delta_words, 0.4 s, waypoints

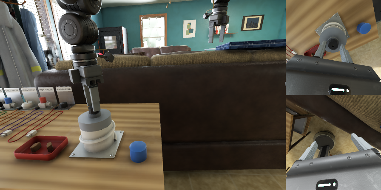R 400 -4 825, 0 100 0, 77 0 64, 110. L -162 165 402, 0 100 0, 62 0 -79, 44. Camera 311, -2 33 94, 100 5 0

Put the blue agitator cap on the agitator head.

R right 0 L right 64 up 16 near 32 open 26
